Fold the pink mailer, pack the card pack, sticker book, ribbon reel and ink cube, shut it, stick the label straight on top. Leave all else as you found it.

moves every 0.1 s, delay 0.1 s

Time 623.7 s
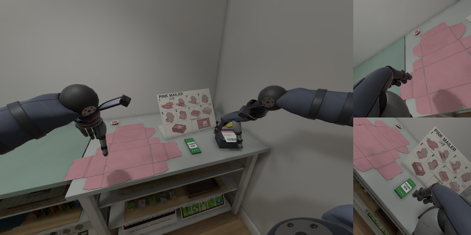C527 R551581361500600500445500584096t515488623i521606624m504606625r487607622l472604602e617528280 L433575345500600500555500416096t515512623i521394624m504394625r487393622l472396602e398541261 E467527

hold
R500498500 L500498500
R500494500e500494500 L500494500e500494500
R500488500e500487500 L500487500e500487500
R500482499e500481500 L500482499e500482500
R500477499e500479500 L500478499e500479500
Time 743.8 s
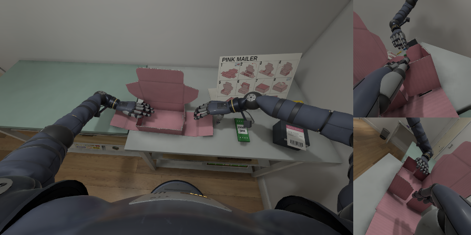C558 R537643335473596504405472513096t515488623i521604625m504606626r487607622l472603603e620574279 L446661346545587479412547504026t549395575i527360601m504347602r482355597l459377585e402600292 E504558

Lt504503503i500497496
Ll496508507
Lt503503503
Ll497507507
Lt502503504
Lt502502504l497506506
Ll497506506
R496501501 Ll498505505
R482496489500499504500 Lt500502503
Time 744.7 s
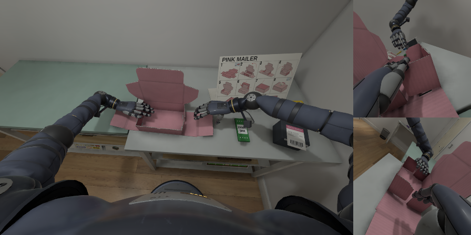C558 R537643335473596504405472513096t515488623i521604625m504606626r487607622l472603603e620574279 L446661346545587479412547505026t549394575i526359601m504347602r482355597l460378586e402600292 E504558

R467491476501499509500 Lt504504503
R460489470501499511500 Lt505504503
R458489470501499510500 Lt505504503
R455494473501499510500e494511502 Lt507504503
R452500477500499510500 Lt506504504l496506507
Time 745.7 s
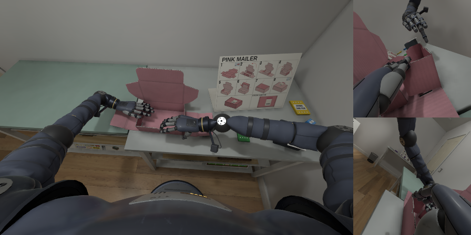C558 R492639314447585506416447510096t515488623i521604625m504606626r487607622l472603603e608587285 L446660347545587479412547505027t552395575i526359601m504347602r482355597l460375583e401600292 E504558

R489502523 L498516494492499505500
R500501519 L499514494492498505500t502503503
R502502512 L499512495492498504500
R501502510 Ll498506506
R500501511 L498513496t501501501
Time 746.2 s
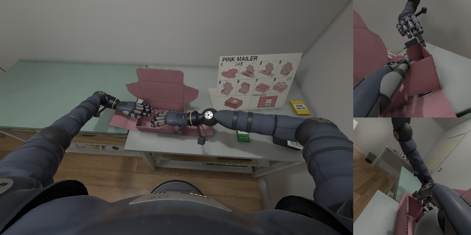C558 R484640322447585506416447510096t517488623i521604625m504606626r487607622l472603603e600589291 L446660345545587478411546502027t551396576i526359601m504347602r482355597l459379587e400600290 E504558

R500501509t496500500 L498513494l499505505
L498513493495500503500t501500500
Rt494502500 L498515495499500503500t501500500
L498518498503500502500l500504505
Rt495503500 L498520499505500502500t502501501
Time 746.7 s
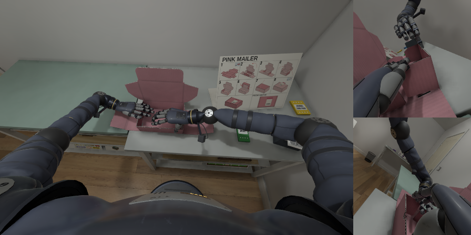C558 R485640324447585506416447510096t517486622i521604625m504606626r487607622l472603603e600589290 L447660345545587479411546502026t548394575i526359600m504347602r482355597l458379586e399600288 E504558

Rt496502500 L498521499505500502500t504502502l501504505
Rt497502500 L498521497e502502500
Ll501508508
Rt499502500
Rt499502500
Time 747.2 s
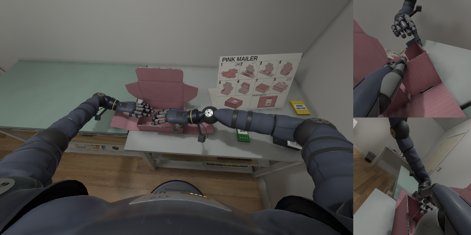C558 R485640324447585506416447510096t513489622i521604625m504606626r487607622l472603603e599589290 L447661347547588488412547506023t544391571i526359600m504347602r482355597l460378587e398600288 E504558

Rt501503501 Lt508505505l500504503
Rt501503501 Ll500503502
Rt501501501 Lt509506506l499501501
Rt502497500 Lt510507507
Rt501496500 Lt511508508
Rt501497500 Lt512508508l499502502
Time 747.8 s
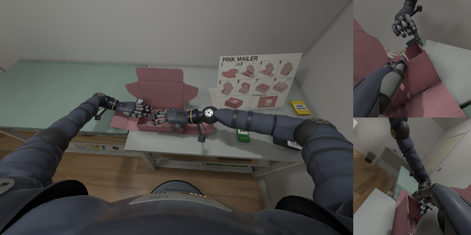C558 R485640324447585506416447510096t514491623i521604625m504606626r487607622l472603603e599589290 L447662347546588487412547505023t543391571i526359600m504347602r482355597l461379586e399600288 E504558

L498518494t514509508l499502502
L498518494500501504500t514509509
Lt514509509
R499501501 Lt513510509l498502502
Lt514511509
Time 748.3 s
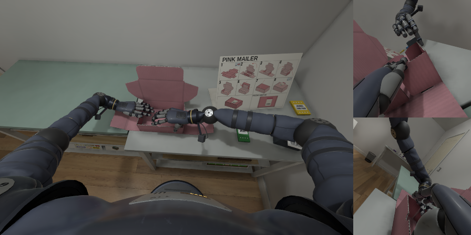C558 R485640324447585506416447510096t515488623i521604625m504606626r487607622l472603603e599589290 L447661347546588486412547505024t545392573i526359600m504347602r482355597l461378586e399600288 E504558

Lt515511509
hold
Lt517511508
R498501499500499500500 Lt517511508l499502503
R497500494500496502500
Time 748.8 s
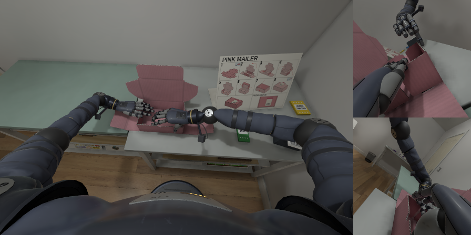C558 R485640324447585506416447510096t515488623i521604625m504606626r487607622l472603603e599589290 L447661347546587486412547504025t545393574i526359600m504347602r482355597l460378585e399600289 E504558

R489499493500496505500 Lt517512508l499502502
R474499498500498507500
R461499503501499507500 Lt517512507l499502503
R457498504501500507500e468520504 Lt518512507
R458498504500501507500e467520501
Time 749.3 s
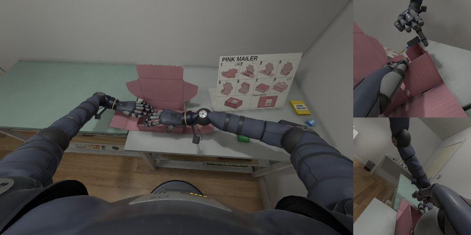C558 R474639322439579504421439505096t515488623i521604625m504606626r487607622l472603603e592599288 L447661348546587486412547504026t547394575i526359600m504347602r482355597l460376584e399600289 E504558

R458499504500500508500e464521497
R465499505501500507500e468519496 L498519491497500504500t514510507l500505505
R480500509501501504500 L498514490490498505500l499505506
R493501511500501502500 L498509489485498505500t511509507l499504504
R499500510 L498506489482499505500t508508506l498503503
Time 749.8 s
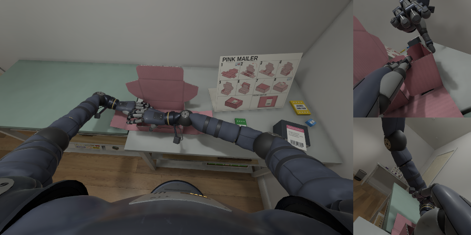C558 R456637324430572505429430505096t515488623i521604625m504606626r487607622l472603603e576608288 L447660346546587481412547500029t557397575i526359600m504347602r482355597l461376585e399600289 E504558

R500501510 L498507492483500504500t505507504i500500499
R500502509t497500500 L498510495488500504500t496496497
Lt494493495i500500499l496505505
R499502504t496500500 Li501496495l495505505
Lt495495496l495506505
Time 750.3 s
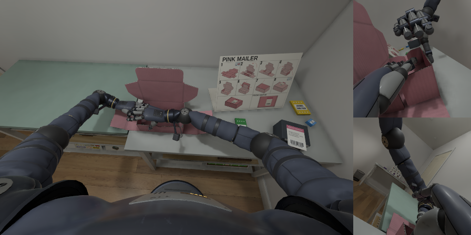C558 R456637327430571505429430506096t517488623i521604625m504606626r487607622l472603603e574608288 L447657344544584469411544493030t560400578i526362603m504347602r482355597l462375583e399599290 E504558

Rt496499499
Rt496499499 L498515497496499502500l496505504
Rt496498499 L498517499503499502500t501500499l495506505
L498519501508500502500t501500500l495505504
Rt496498499 L498520502508500502500t499500500l496506505
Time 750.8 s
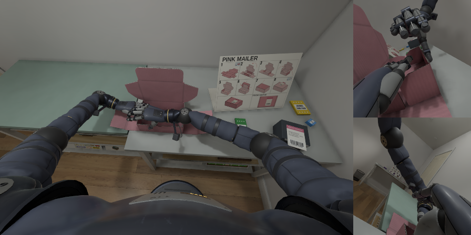C558 R456637327430571505429430506096t515489623i521604625m504606626r487607622l472603603e574608288 L447658345545586475411545496028t556396574i527360601m504347602r482355597l460376584e398599289 E504558

L498520502506499501500i500497496l498504503
Rt497498499 L498520502504499501500t500499500l498505504
L498520501502499502500l499504503
Lt501501501l499505503
L497517497t501502503l500503501
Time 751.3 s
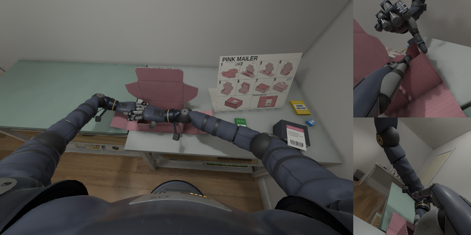C558 R456637328430571505429429505096t513487623i521604625m504606626r487607622l472603603e574608288 L447661348546588493412547505026t554394572i526360601m504347602r482355597l458377585e397601286 E504558

Rt500499500 Lt502503503l500501499
Rt501500500 Lt504505506l501502500
Rt501501500 Lt505506507l501502501
Rt501501500 Lt503505508l501502502
R500500501 Lt503505508l501501502
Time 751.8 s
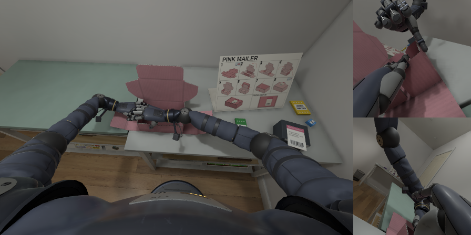C558 R456637327430571505429429505096t514487622i521604625m504606626r487607622l472603603e574608288 L447662348546588491411546503024t552393570i526360601m504347602r482355597l459380585e397601286 E504558

Lt504506508
Lt504507508
Lt505507508l501501502
Ll501500501
Lt505507508l500501502
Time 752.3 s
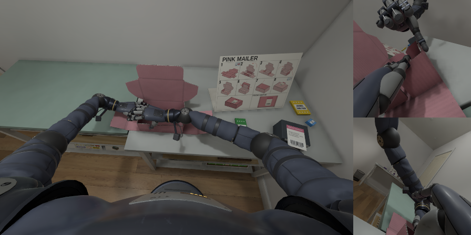C558 R456637327430571505429429505096t515488622i521604625m504606626r487607622l472603603e574608288 L447662348546588490411546502026t555395572i526360601m504347602r483355597l461378585e398601286 E504558

R499501501 Lt504507509
Ll500502503
Lt504507509l500502503
Lt504507509l500502504
Ll500502503
hold
Ll500501502
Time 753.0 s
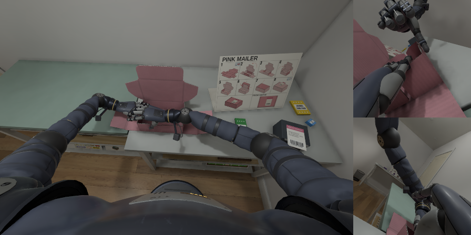C558 R456637327430571505429429505096t515488622i521604625m504606626r487607622l472603603e574608288 L447661348546588490412547503027t555396574i526359601m504347602r483355597l461378586e397601286 E504558

hold
Lt506508509l499501501
Lt506508508l499504504
Lt507508507l498505505
Ll497505505
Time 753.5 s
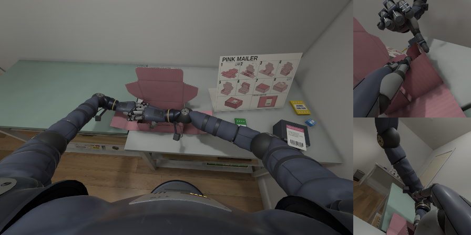C558 R456637327430571505429429505096t515488622i521604625m504606626r487607622l472603603e574608288 L447661348547588491412547504027t553396575i526359601m504347602r483355597l462377586e397601286 E504558

Ll498501500
Lt508507505
Lt508506504l497500499
Ll497500499
hold
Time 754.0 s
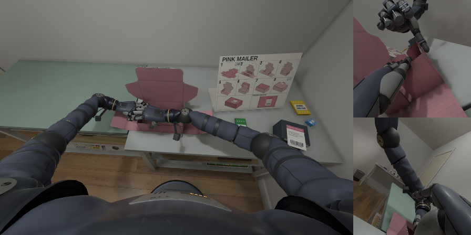C558 R456637327430571505429429505096t515488622i521604625m504606626r487607622l472603603e574608288 L447661348547588492412547504028t554396575i526359601m504347602r483355597l461377586e397601286 E504558

Lt507506504
Ll497501500
Ll497502500
Lt509506504l497502500
Lt510506504l497505503
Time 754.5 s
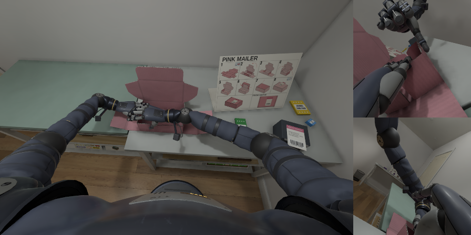C558 R456637327430571505429429505096t515488622i521604625m504606626r487607622l472603603e574608288 L447661348547588492412547504028t554396575i526359601m504347602r483355597l460376585e397601286 E504558

Ll497502500
Ll498503500
Ll500499498
R500501498 Lt506508508l501500500
R501500491
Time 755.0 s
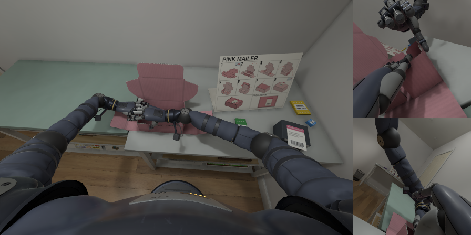C558 R456637327430571505429429505096t515488622i521604625m504606626r487607622l472603603e575608287 L447662348546588489412547502027t557395572i526359600m504347602r483355597l458377583e398601286 E504558

R510500488500500499500 Lt506508507l501501502
R529501490500499497500 Lt506508507
R544501493499500495500e541484495 Lt508509507l501502503
R550500495499500495500e544480493 Lt511509506
R550500495499500495500 Lt505507507l501502503
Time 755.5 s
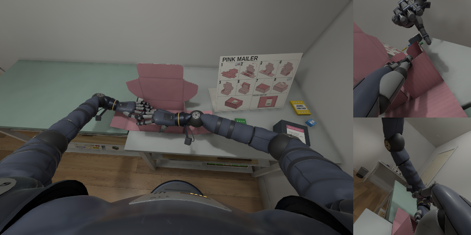C558 R471637321433574505426433506096t515488622i521604625m504606626r487607622l472603603e587605285 L447662348546588489412547502029t557397573i526359600m504347602r483355597l459377583e398601286 E504558

R548500495499499494500 Ll501502503
R548500495499499493500 Lt502506508l500502504
R549499497499500492500e536473489
R549499500499500491500e533470490 Lt501505508l500503504
R548500506499499490500e527472491 Lt501505507
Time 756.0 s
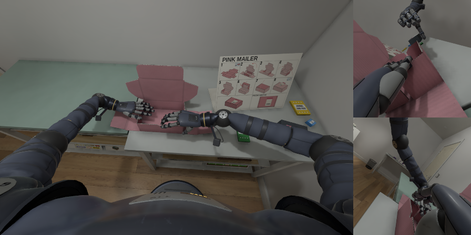C558 R499637319443582505418443506096t515488622i521604625m504606626r487607622l472603603e609593278 L447662348546588490412547502029t555397574i526359600m504347602r483355597l460376584e398601287 E504558

R546502512499499490500e521476492 Lt504506507
R544502520499500490500 Lt502505507l499503503
R542504526498500490500 Lt501505507
R539508531498500490500 Lt499505507
R536512535499500490500 Lt498504507l499502503
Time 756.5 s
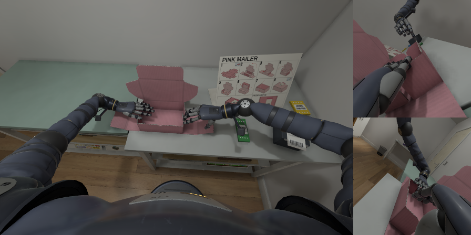C558 R524638327459591503409459507096t515488622i521604625m504606626r487607622l472603603e619581275 L447662348546588490412547503028t553396575i526359600m504347602r483355597l460378586e398601287 E504558

R533514537499500489500e493492516 Ll500502503
R526513532499500490500e492493516 Lt499504507l500502502
R513507519e495497509 Lt498503506l500502502
Lt498503506
Ll500501501
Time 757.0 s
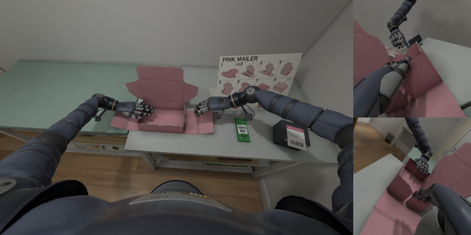C558 R538643341472596502404472507096t515488622i521604625m504606626r487607622l472603603e617578281 L447662348547588490412547503027t552395575i526359600m504347602r483355597l460378586e398601286 E504558

Lt499504506
Lt498504506
Lt499504506
R499502503 Lt499504507
hold
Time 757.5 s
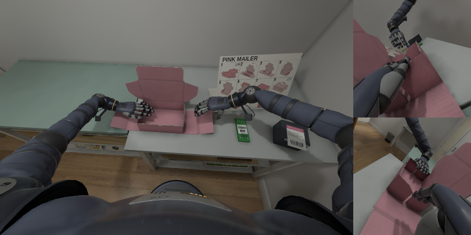C558 R538643341472596502404472507096t515488622i521604625m504606626r487607622l472603603e617578281 L447662348547588490412547503027t551395574i526359600m504347602r483355597l460378586e398601286 E504558

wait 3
Li500500499
hold
Li500500499l501501502
Li501496495
hold
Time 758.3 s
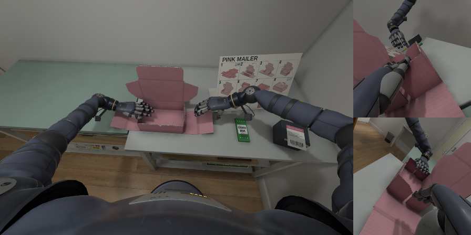C558 R538643341472596502404472507096t515488622i521604625m504606626r487607622l472603603e616578281 L447662348547588490412547503025t551395574i526361603m504347602r483355597l460377585e398601286 E504558

Ll500502502
hold
Ll499502502
Li500497496l499501501
Ll499501501
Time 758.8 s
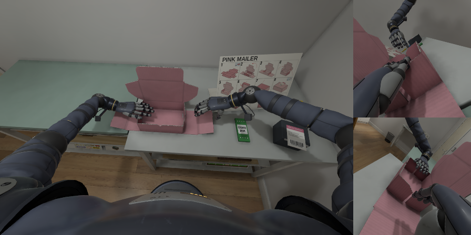C558 R538643341472596502404472507096t515488622i521604625m504606626r487607622l472603603e616578281 L447662348547588490412547503026t551395574i527360601m504347602r483355597l461378586e398601286 E504558

hold
hold
hold
R500514502500500502500
R500526502500500504500
